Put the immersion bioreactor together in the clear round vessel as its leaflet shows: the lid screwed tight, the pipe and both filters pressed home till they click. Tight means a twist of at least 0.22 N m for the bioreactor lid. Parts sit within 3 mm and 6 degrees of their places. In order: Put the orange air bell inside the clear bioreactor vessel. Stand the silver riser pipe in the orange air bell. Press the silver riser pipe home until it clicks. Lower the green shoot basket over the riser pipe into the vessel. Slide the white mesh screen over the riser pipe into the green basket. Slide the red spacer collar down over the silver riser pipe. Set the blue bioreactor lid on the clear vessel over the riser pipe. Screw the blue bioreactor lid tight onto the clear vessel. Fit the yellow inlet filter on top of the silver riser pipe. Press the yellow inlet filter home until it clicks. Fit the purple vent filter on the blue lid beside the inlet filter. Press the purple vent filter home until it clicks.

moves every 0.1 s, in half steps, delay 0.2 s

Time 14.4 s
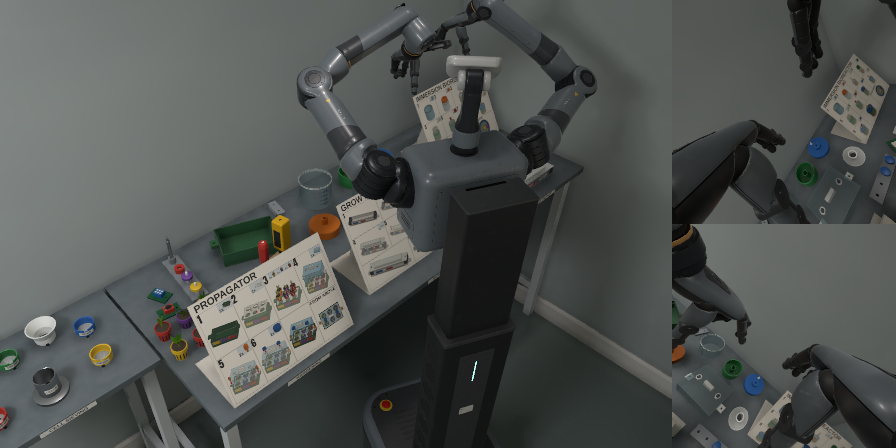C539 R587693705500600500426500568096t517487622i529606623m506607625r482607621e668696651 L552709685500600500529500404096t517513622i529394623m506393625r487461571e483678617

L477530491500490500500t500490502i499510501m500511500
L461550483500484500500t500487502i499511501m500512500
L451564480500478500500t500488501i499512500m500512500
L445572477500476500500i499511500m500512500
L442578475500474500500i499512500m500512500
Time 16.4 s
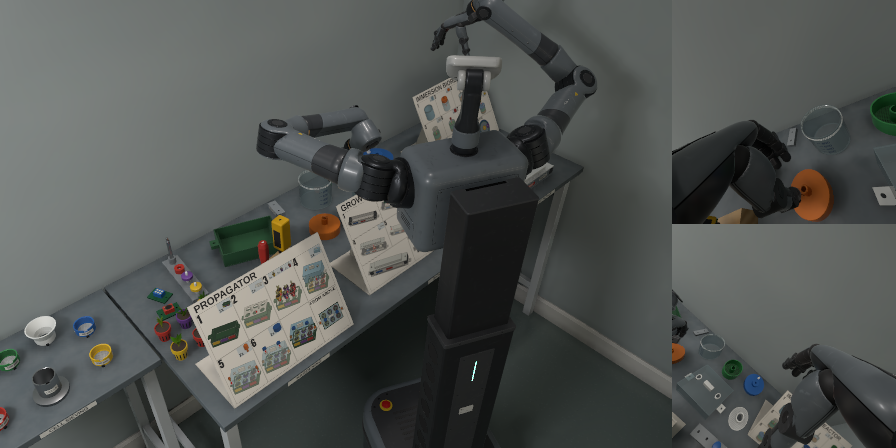C539 R587693705500600500426500568096t517487622i529606623m506607625r482607621e668696651 L497784662500600500592500460036t517480624i526427625m506427625r487460567e456704598

L464580485500476500500
L479576491500480500500
L490566497500488502500
L496548499500494502500
L500522498
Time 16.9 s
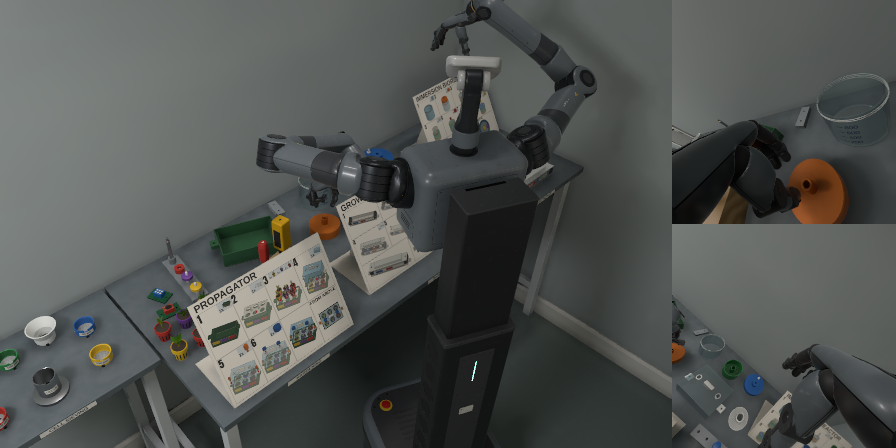C539 R587693705500600500426500568096t517487622i529606623m506607625r482607621e668696651 L486806657500600500598500481036t517480624i526427625m506427625r487460567e456715597

hold
hold
hold
hold
L502516502
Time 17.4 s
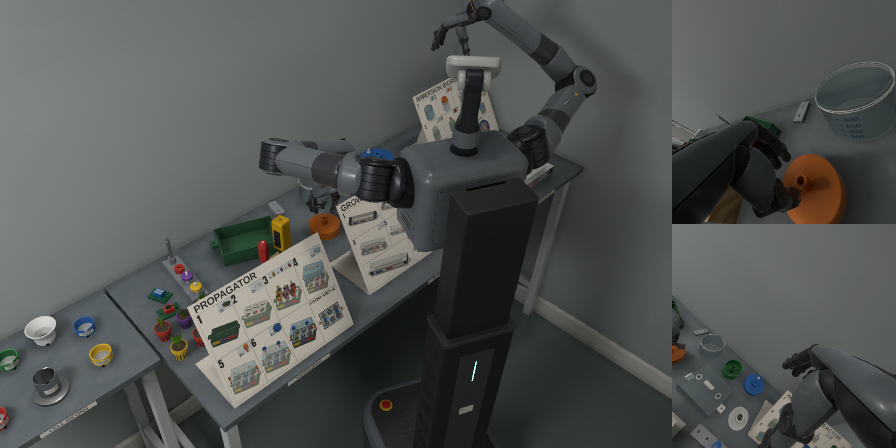C539 R587693705500600500426500568096t517487622i529606623m506607625r482607621e668696651 L486811657500600500598500482036t517480624i526427625m506427625r487460567e457718598

L504532503
L504536501
L502532502
L502526500
L500520498
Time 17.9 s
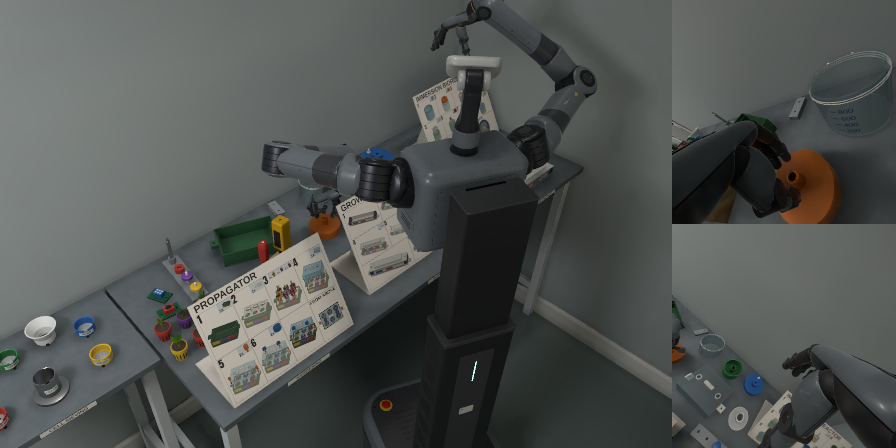C539 R587693705500600500426500568096t517487622i529606623m506607625r482607621e668696651 L487817658500600500598500482036t517480624i526427625m506427625r487460567e458721600

L500512500
hold
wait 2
Lt500495500i499505500m500505500
L500500500
Lt500495500i499506500m500505500
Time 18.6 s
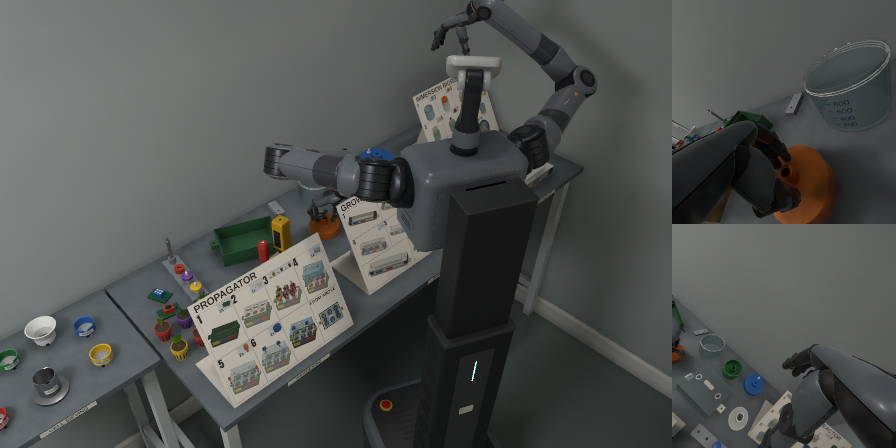C539 R587693705500600500426500568096t517487622i529606623m506607625r482607621e668696651 L487821658500600500598500482036t517480624i526427625m506427625r487460567e459724601

Lt500496500i499506500m500505500
Lt500496500i499506500m500505500
Lt500496500i499506500m500505500
Lt500496500i499506500m500505500
Lt500496500m500505500
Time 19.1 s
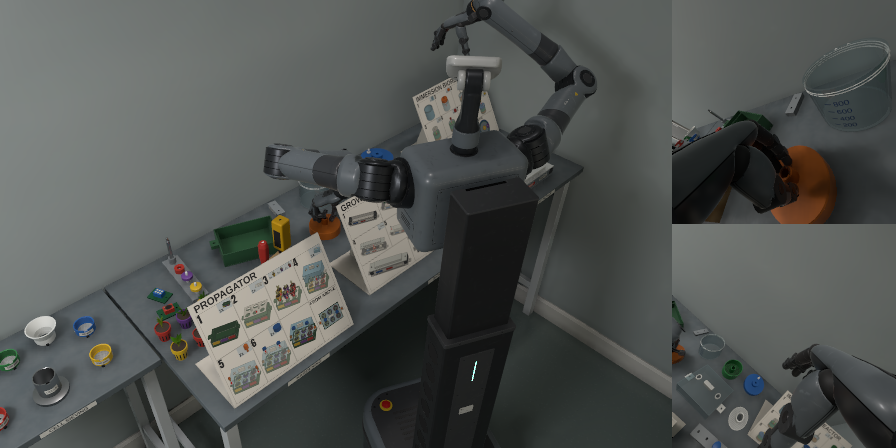C539 R587693705500600500426500568096t517487622i529606623m506607625r482607621e668696651 L487821658500600500598500482021t517473624i525435625m506435625r487460567e459724601

Lt500501500i500501499m500505500
Lt500495499i500504499m500502499r500500499
Lt501487496i499508497m500504497r500500497
Lt501483495i499509498m500504497
L500496500m500505498r500500497
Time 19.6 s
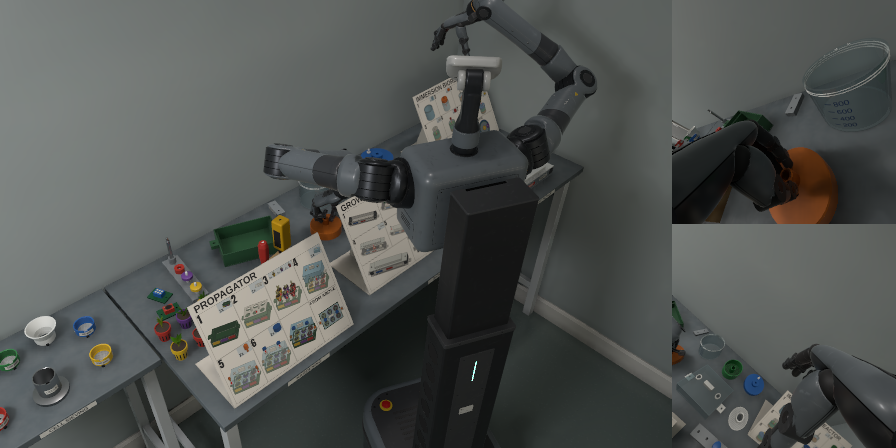C539 R587693705500600500426500568096t517487622i529606623m506607625r482607621e668696651 L487821658500600500598500482016t517473624i525439625m506440625r487460567e459724601

L500490500m500506498r500500497
L500482498t502486496i499509497r500500497
L502474498r500500497
L502476500
Lt502484496i499510497m500507497r500500497
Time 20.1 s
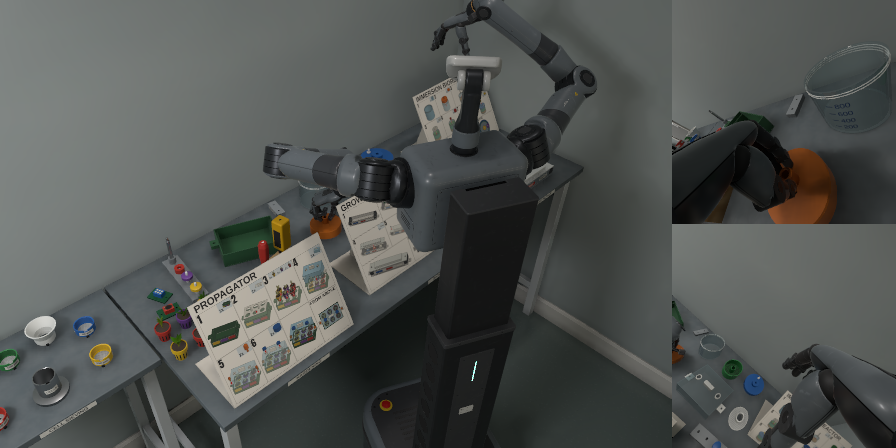C539 R587693705500600500426500568096t517487622i529606623m506607625r482607621e668696651 L487819658500600500598500482014t516470623i525440625m506440625r487460562e459723600

Lt502482494i499511496m500508496
Lt503480494i499512496r500499497
hold
L500484498500506500500
L500458498500518500500r500499499
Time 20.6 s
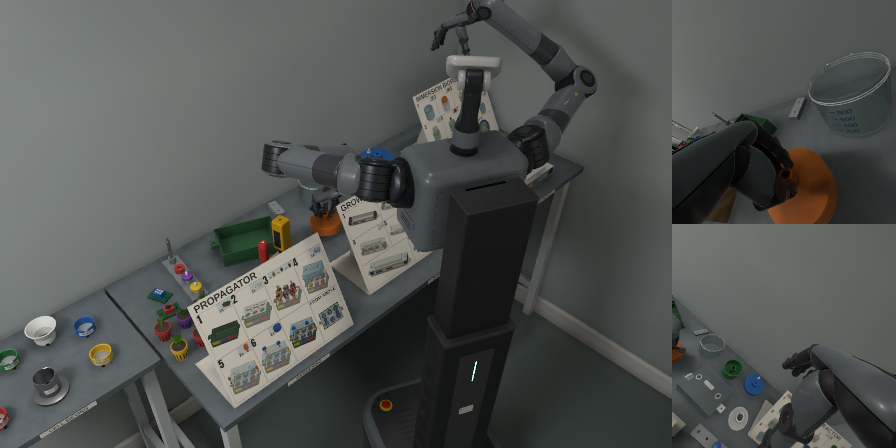C539 R587693705500600500426500568096t517487622i529606623m506607625r482607621e668696651 L487816658500600500598500482013t517470623i525440625m506440624r487460559e458721600

L500436500502528500500
L500428500502534500500
L499428506500534500500
L496428515500534502500
L494434529502534500500
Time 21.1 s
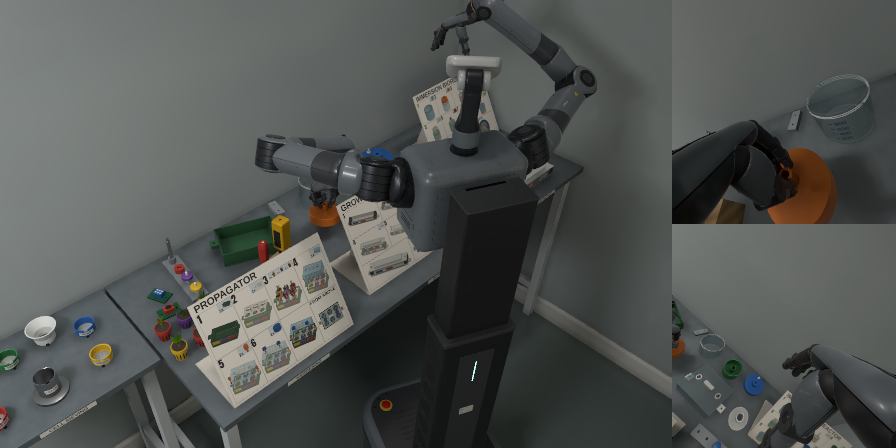C539 R587693705500600500426500568096t517487622i529606623m506607625r482607621e668696651 L487804658500600501593500464013t517469623i525440625m506440624r487458557e454712594

L492446545502534500500
L487458558502534500500
L486470564502534500500e502484500
L485478569502536500500e505488507
L485482571502536500500
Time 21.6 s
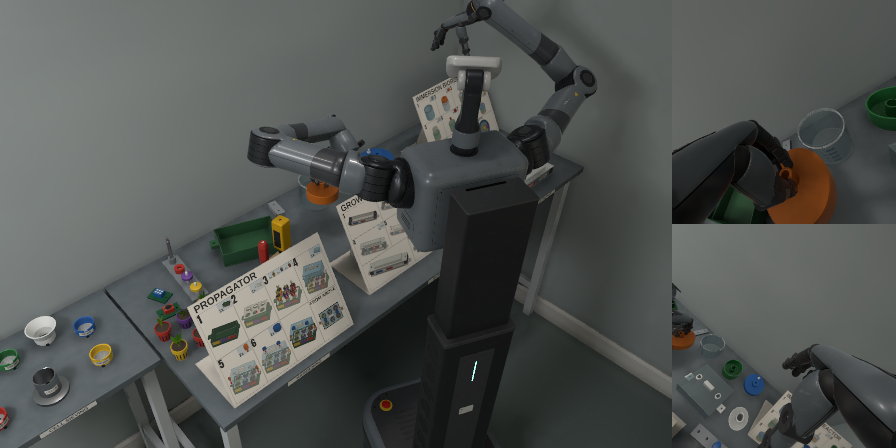C539 R587693705500600500426500568096t517487622i529606623m506607625r482607621e668696651 L485788668500600502576502436013t517469623i525440625m506440624r487458557e452703587

L485486571502534500500
L483484571502534500500
L485486571502534498500
L485490571502534498500
L487504558502530500500
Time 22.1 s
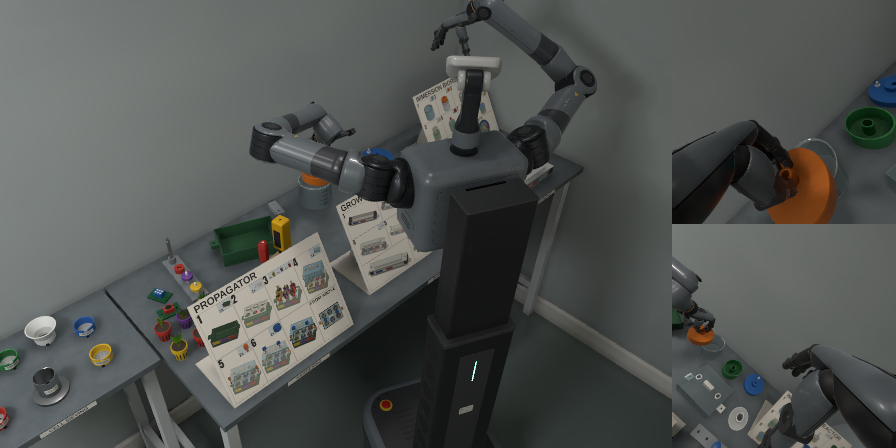C539 R587693705500600500426500568096t517487622i529606623m506607625r482607621e668696651 L480783687501600503551502414013t517469623i525440625m506440624r487458557e453702590

L491526540502520500500
L496534519502510498500
L499520504
L500504500
hold
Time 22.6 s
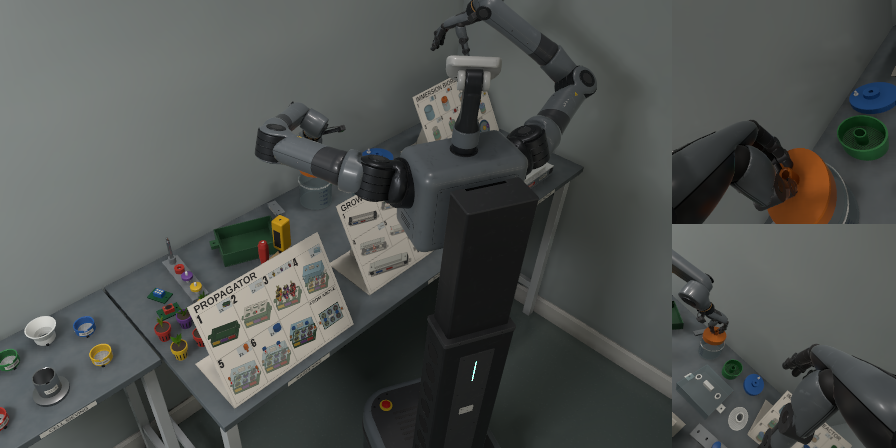C539 R587693705500600500426500568096t517487622i529606623m506607625r482607621e668696651 L478786701503600504530503405013t517469623i525440625m506440624r487458557e456707596

hold
hold
L498516500500500498500
L496530503501500494500
L498532502
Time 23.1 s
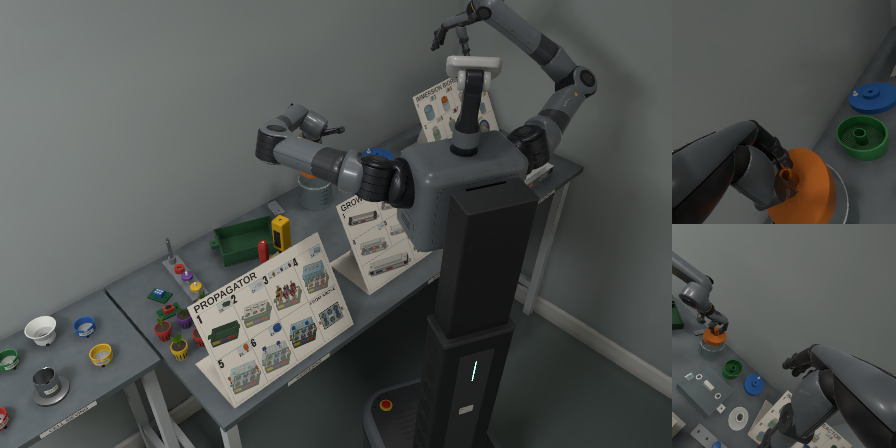C539 R587693705500600500426500568096t517487622i529606623m506607625r482607621e668696651 L478786701503600504530503405013t517469623i525440625m506440624r487458557e456708596

L500526500
L500516498
hold
hold
hold
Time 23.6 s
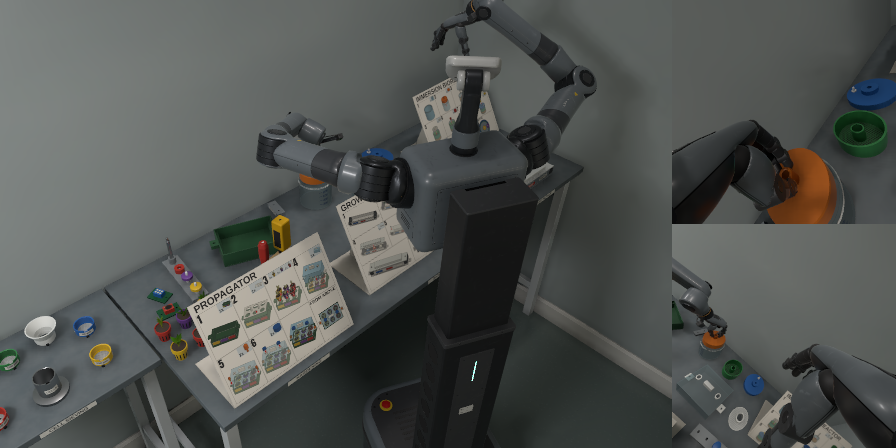C539 R587693705500600500426500568096t517487622i529606623m506607625r482607621e668696651 L477793701506600505530503405013t517469623i525440625m506440624r487458557e456711597

L500504500
L500510502498500498500
L500512500
L500512500
L500520500
L500530500
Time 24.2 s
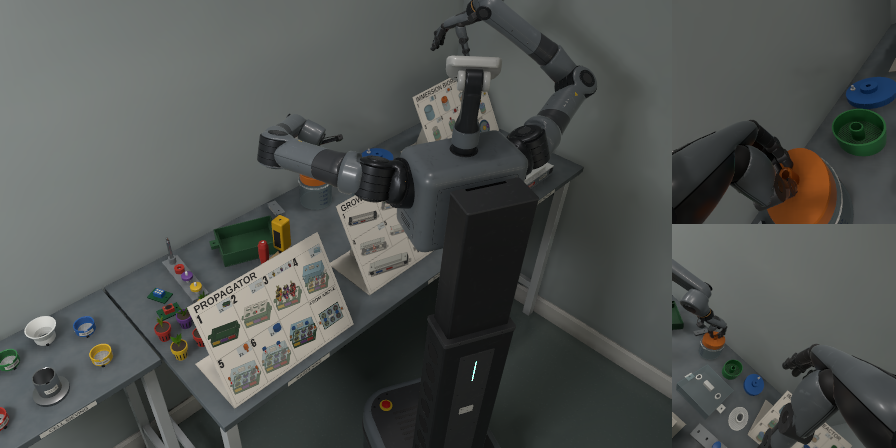C539 R587693705500600500426500568096t517487622i529606623m506607625r482607621e668696651 L477795701507600504530502405013t517469623i525440625m506440624r487458557e456713598

L500542498
L500550498
L500554500
L500554500
L500552500
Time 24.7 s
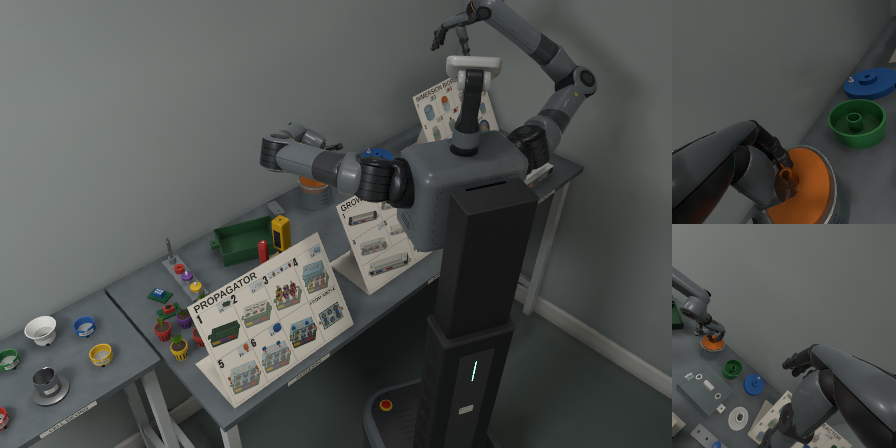C539 R587693705500600500426500568096t517487622i529606623m506607625r482607621e668696651 L477805701507600504530501405013t517469623i525440625m506440624r487458557e458717600

L500546500
L500538500t501481493i499513495m500507497r500499500
L500526500
L500512498
hold
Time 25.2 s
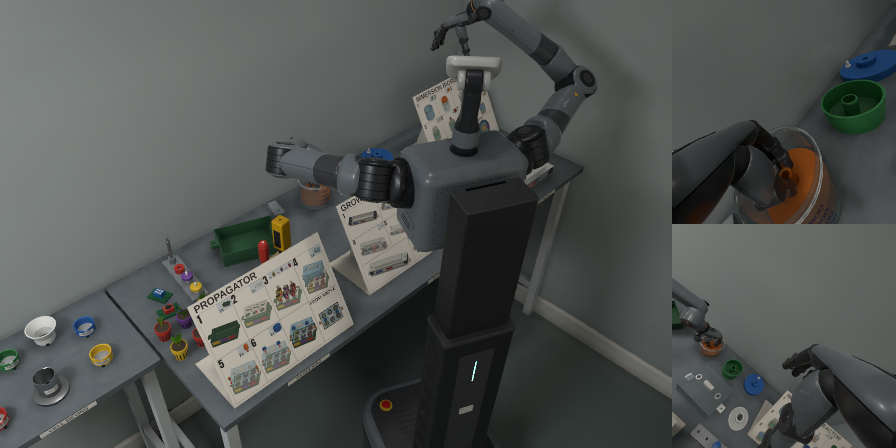C539 R587693705500600500426500568096t517487622i529606623m506607625r482607621e668696651 L477818701507600504530501405013t517469623i525440625m506440624r487458557e461725603

hold
L500502500
Lt502485496i499509497m500505498
Lt501495499i500503499m500502499
Lt500501500i500499500m500499500
Lt500501500i500499500m500499500
Lt500501500i500498500m500498500
Lt500502500i500498500m500498500
L500500500m500498500
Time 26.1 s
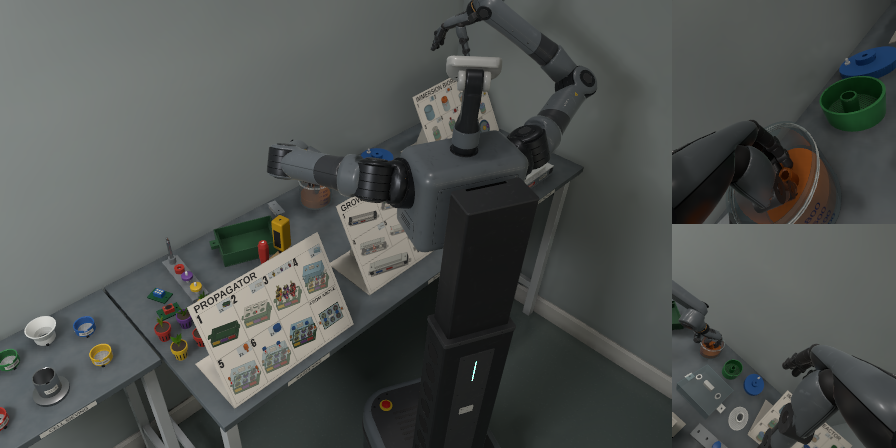C539 R587693705500600500426500568096t517487622i529606623m506607625r482607621e668696651 L477820701506600504530502405016t516472623i525439625m506439624r486457557e461725603

hold
Lt500499500i500497500m500498500r500501503
L500494500t501498500r500502506
L500486500r500502506
L500470500
L500456500r500500502
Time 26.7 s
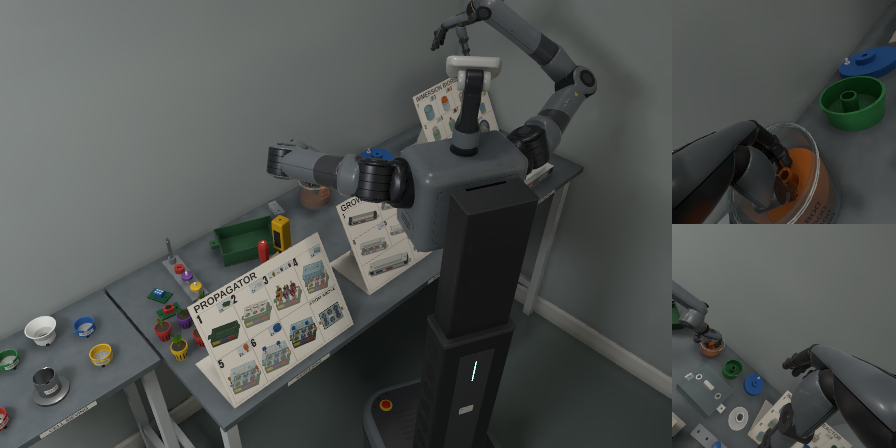C539 R587693705500600500426500568096t517487622i529606623m506607625r482607621e668696651 L477819701507600504530502405020t516472623i525435625m506436624r487459561e461725603

L496440497500494500500r500500501
L486430488500488500500r500500502
L466432472500480500500e478450469
L446440457498474502500r500500502
L428460445498472502500
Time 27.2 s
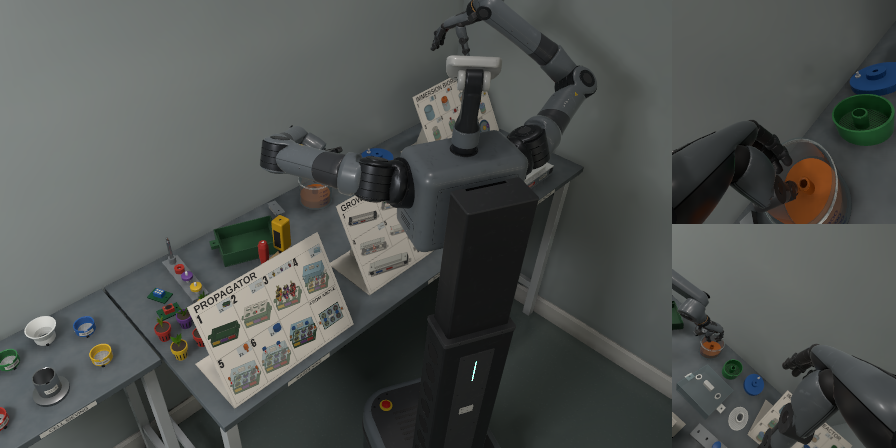C539 R587693705500600500426500568096t517487622i529606623m506607625r482607621e668696651 L475804700506600505536502407020t517472623i525434625m506435624r487459564e457718599

L417480438498470500500r500501502
L413492437498470500500
L415494439498470500500
L413494435498470500500
L415492437498472500500
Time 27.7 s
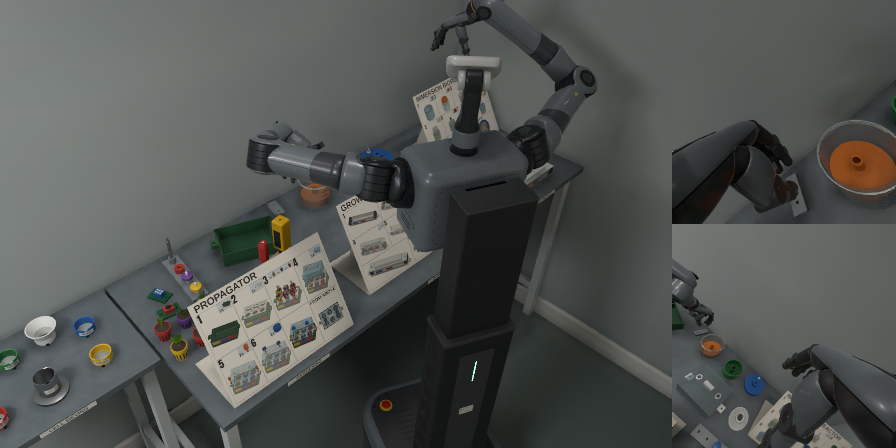C539 R587693705500600500426500568096t517487622i529606623m506607625r482607621e668696651 L454797684504600505561502420020t517472623i525434625m506435624r487460567e451708585

L415492437498470500500
L415492437498470502500
L413492437498470502500
L415494437498470500500
L415494437498470500500
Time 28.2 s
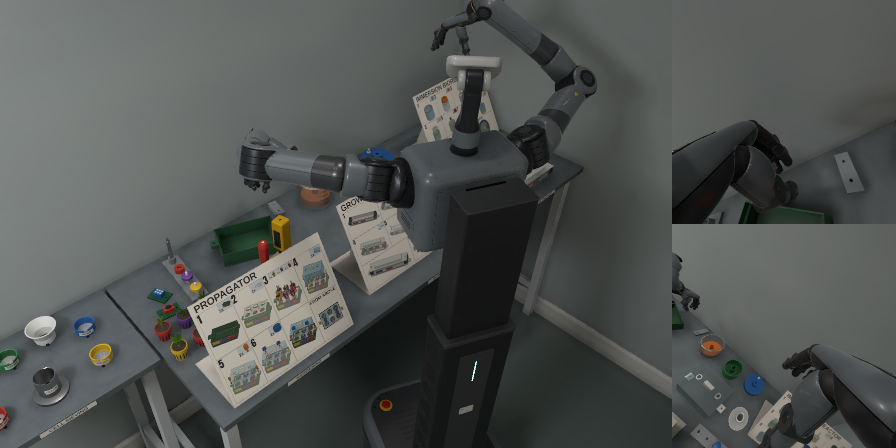C539 R587693705500600500426500568096t517487622i529606623m506607625r482607621e668696651 L430794666501600505581502441020t517472623i525434625m506435624r487460567e448704572

L415492437498470500500
L413492435496470501500
L415492437498472500500
L415492437498470500500
L415494437498470500500
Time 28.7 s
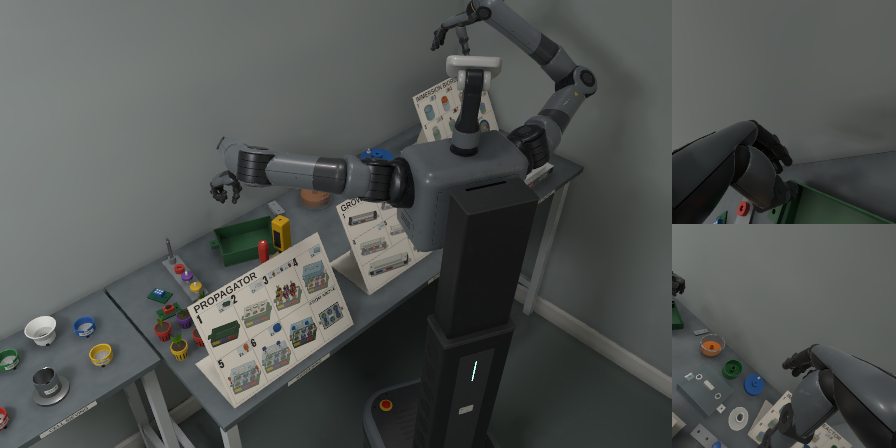C539 R587693705500600500426500568096t517487622i529606623m506607625r482607621e668696651 L406793648500600503594501466020t517472623i525434625m506435624r487460567e448702563

L415494439498470500500e502494498
L415492437498470500500e500498502
L415490439498470500500
L415494437498472500500
L420494442498472500500
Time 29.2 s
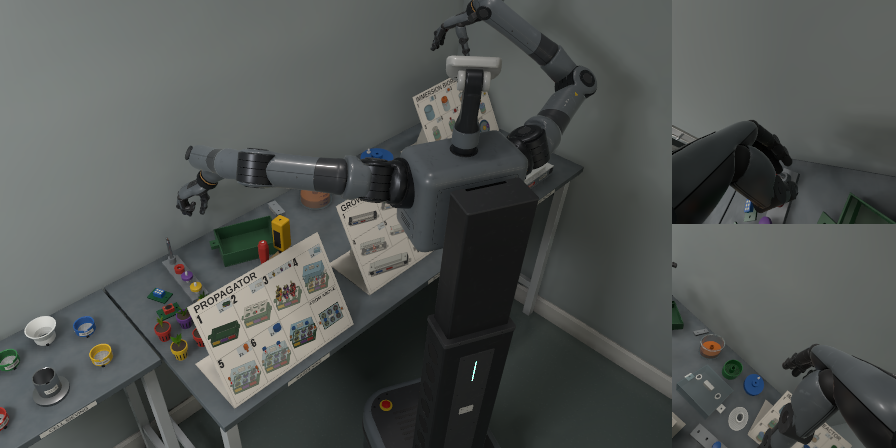C539 R587693705500600500426500568096t517487622i529606623m506607625r482607621e668696651 L383791631500600501600500494020t517472623i525434625m506435624r487460567e448701560

L431500449498476500500
L453522464498482500500
L473538479500490502500
L489528493500496502500
hold
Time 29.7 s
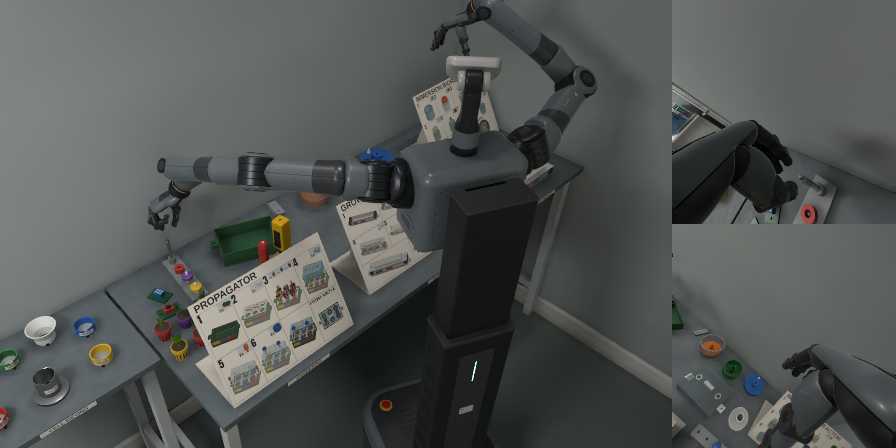C539 R587693705500600500426500568096t517487622i529606623m506607625r482607621e668696651 L365793617501600500599499516020t517472623i525434625m506435624r487460567e447707564

hold
L502498498
L500502498t500503500i500498499m500497500
L498522500t500505500i500496499m500495500
L498542500
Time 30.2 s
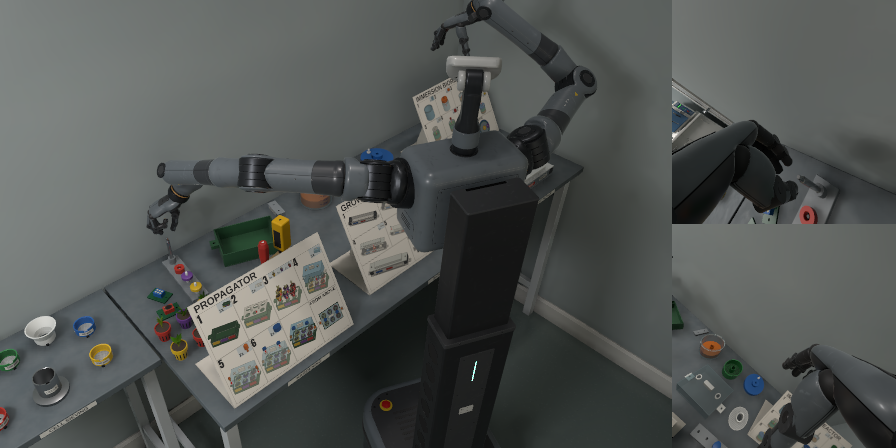C539 R587693705500600500426500568096t517487622i529606623m506607625r482607621e668696651 L364795616500600500599500517020t517472623i525434625m506435624r487460567e447709565

L498550500i500497500
L498548500
L500540500
L500528500
L500514500
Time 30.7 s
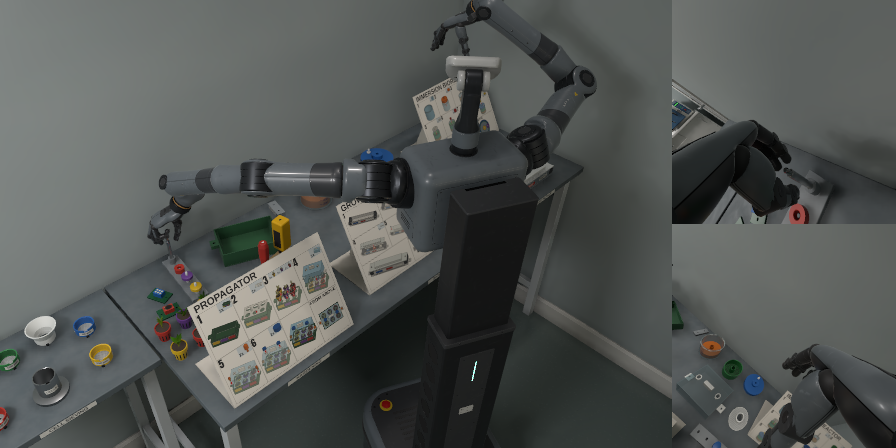C539 R587693705500600500426500568096t517487622i529606623m506607625r482607621e668696651 L363807617500600500599500517029t517476623i526430624m506430624r487460567e447715569

L500504500
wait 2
Lt500495500i500504500m500504500
hold
L500498500t500495500m500504500
Lt500496500i500504500m500504500
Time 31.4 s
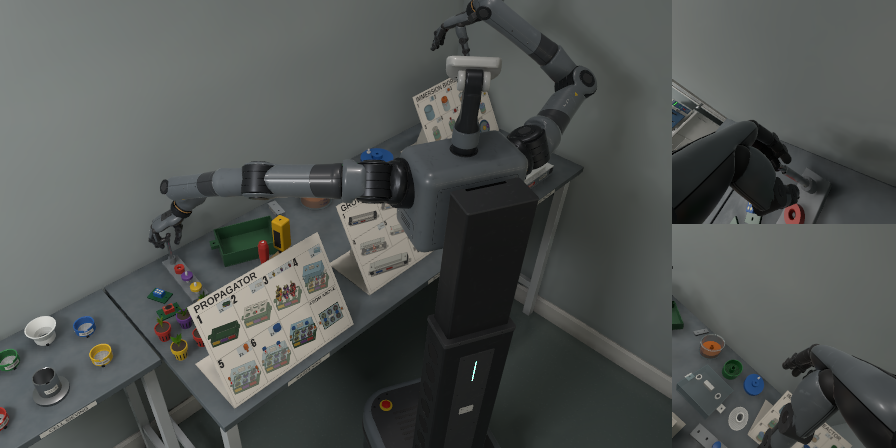C539 R587693705500600500426500568096t517487622i529606623m506607625r482607621e668696651 L363810617500600500599500517026t517475623i525432624m506432624r487460567e448718570

Lt500497500i500504500m500504500
Lt500497500i500504500m500504500
Lt500496500i500504500m500504500
Lt500496500i500504500m500504500
Lt500496500i500504500m500504500
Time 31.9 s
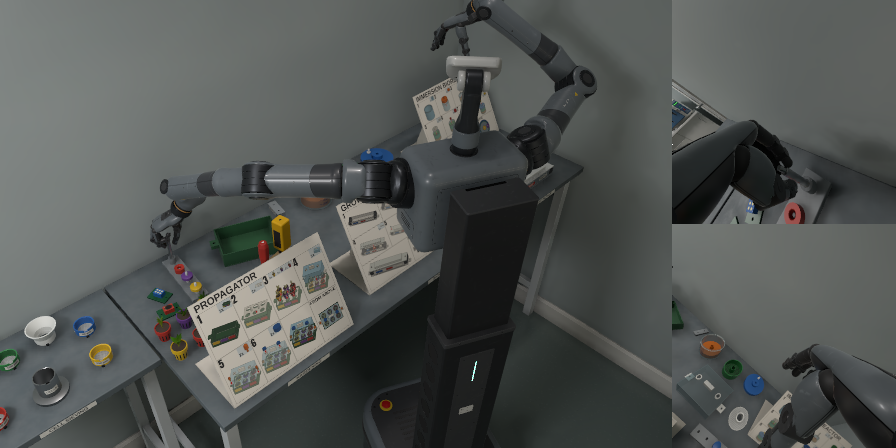C539 R587693705500600500426500568096t517487622i529606623m506607625r482607621e668696651 L363809617500600500599500517014t517469623i525438624m506438624r487460567e448718570

Lt500496500i500504500m500504500
Lt500496500i500505500m500504500
Lt500501500i500499500m500504500
Lm500504501
Lt500498499i500503499m500499500
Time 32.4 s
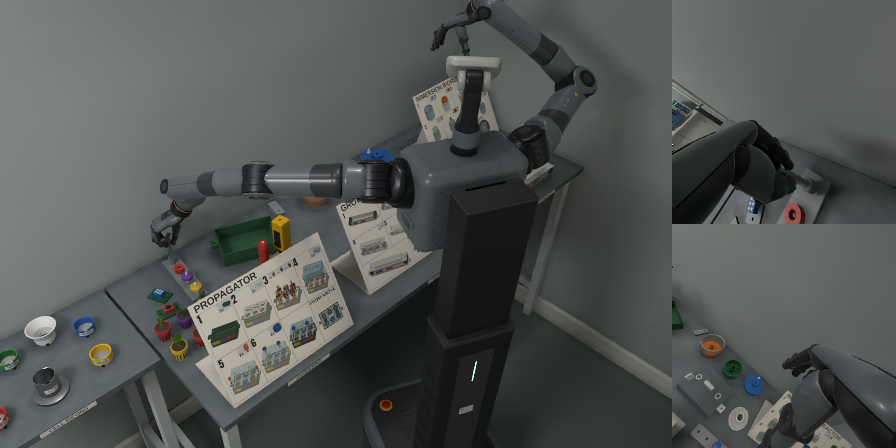C539 R587693705500600500426500568096t517487622i529606623m506607625r482607621e668696651 L363809617500600500599500517006t517465624i524442625m506444624r487460567e448718570

Lt501490498i499507499m500502499r500499498
Lt501487497i499508498m500503497r500500497
L500496500t501491497i499506498m500502498
L500490500t502490497i499507497m500503498r500500497
L500478500t502489496i499508497r500500497
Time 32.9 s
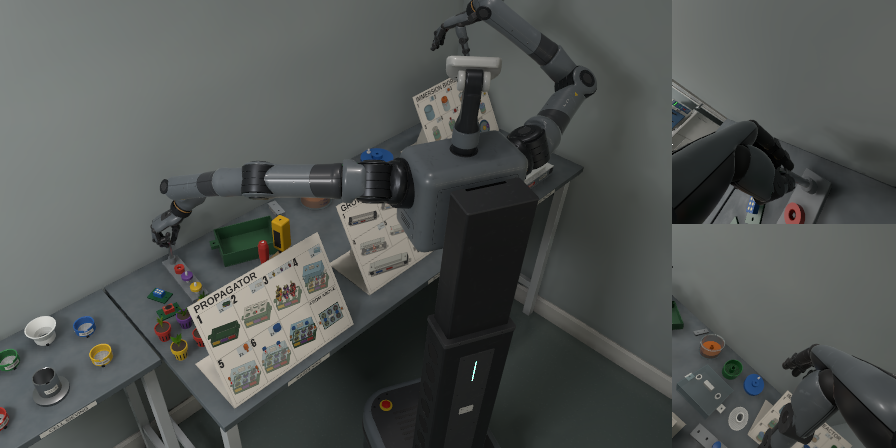C539 R587693705500600500426500568096t517487622i529606623m506607625r482607621e668696651 L363809617500600500599500517002t516463624i524442625m506446624r487460565e448718570

L502462498500502500500t502488496i499509497m500504499r500500497
L502446498500504500500m500503499r500500497
L502432500500504500500r500500497
L509422505500506500500
L522414511500506498500r500499498
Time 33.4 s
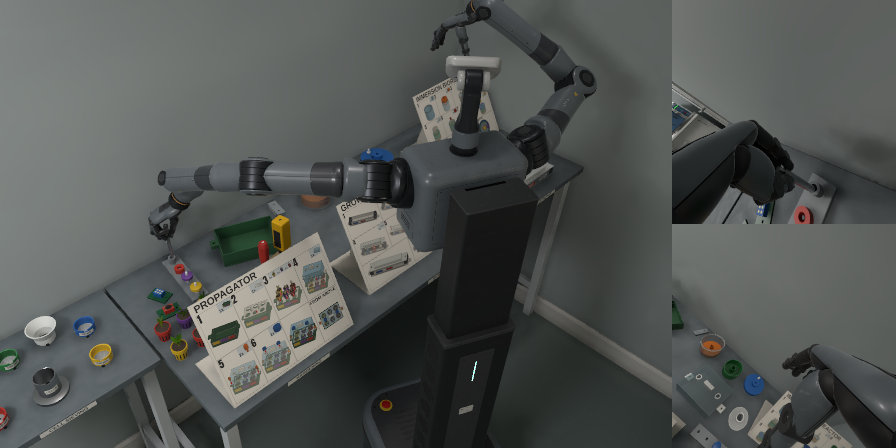C539 R587693705500600500426500568096t517487622i529606623m506607625r482607621e668696651 L363800616500600500599500515002t516463623i524442625m506447624r487460561e447713567

L543422523500506498500
L567444536500506500500t503487496r500499498
L583468548500506500500t503486495i499510496m500504498r500499498
L587486551500508498500t504484494i499511496m500505497
L590494553500508498500t503483494i499512496r500498499
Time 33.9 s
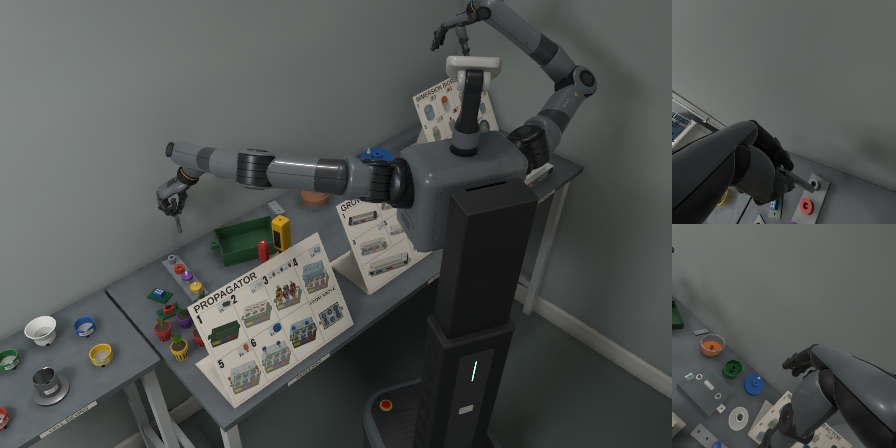C539 R587693705500600500426500568096t517487622i529606623m506607625r482607621e668696651 L375781623499600500600501509002t516463623i524442625m506447624r487459558e448700558

L592496553500506500500
L591496551498506500500t503484494r500499500
L592494552500508498500t503490496i499510496m500502499e501490520
L594496552500508498500t503490497e499496524
L592494553500506500500t503489496i499511496e500498528
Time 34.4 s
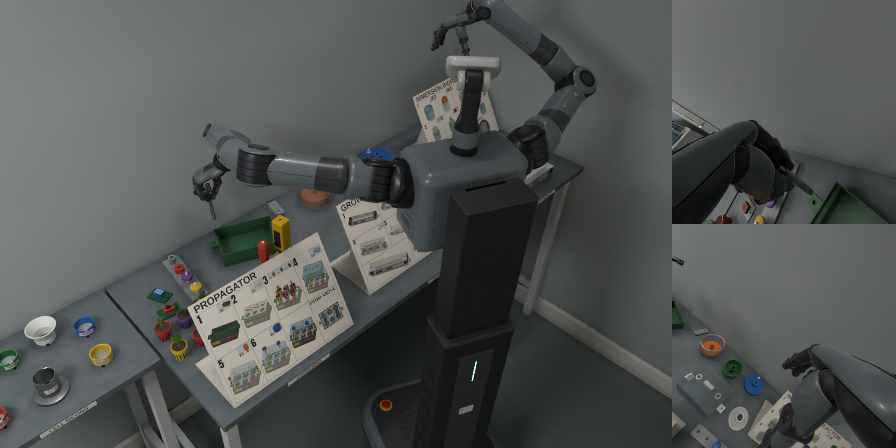C539 R587693705500600500426500568096t517487622i529606623m506607625r482607621e668696651 L400779637499600500600501502001t516462623i524442625m506447623r486457556e449698557

L591498551500506500500t503489497i499510497e500500532
L590494553500508498500m500501500e499508538
L583496548498506498500e499510538
L572496541500504500500e501506540
L554498529e504500530
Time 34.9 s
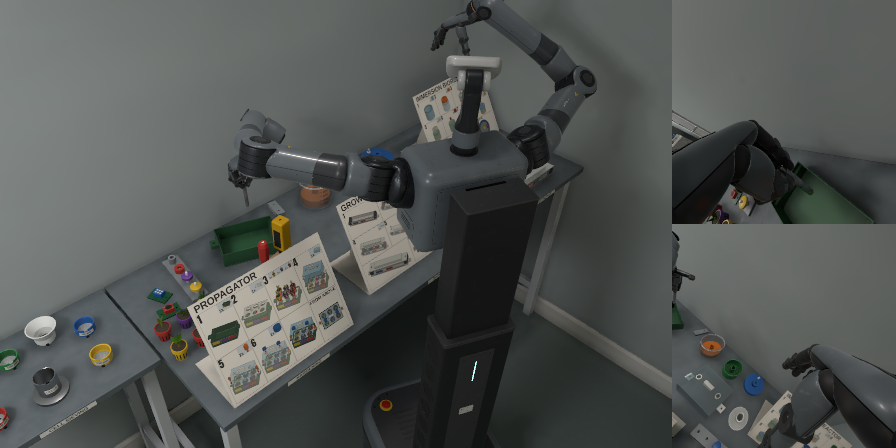C539 R587693705500600500426500568096t517487622i529606623m506607625r482607621e668696651 L425777652500600500600500496001t517463623i524442625m506447623r486457556e449697565

L526498513e502500514
hold
L498500498
hold
hold
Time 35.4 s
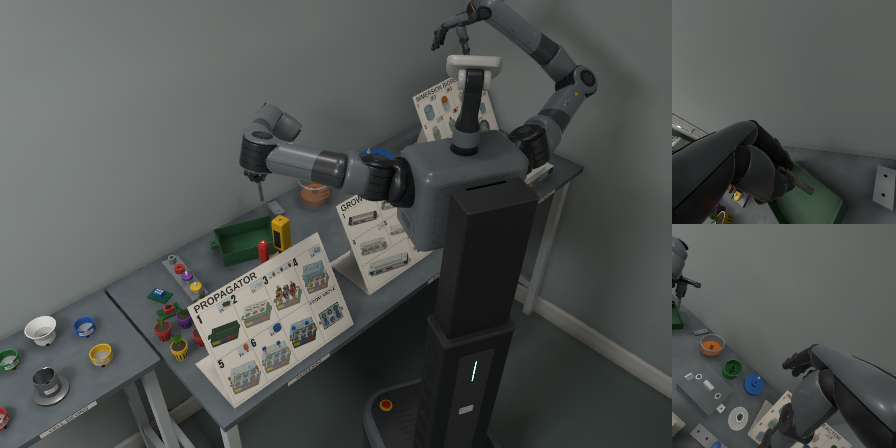C539 R587693705500600500426500568096t517487622i529606623m506607625r482607621e668696651 L434777657500600500600500495001t517462623i524442626m506447624r486457556e449698572

B500500499
B500500490
B500500475
R504500499 L502500502 B500500456
L507498503 B500500443
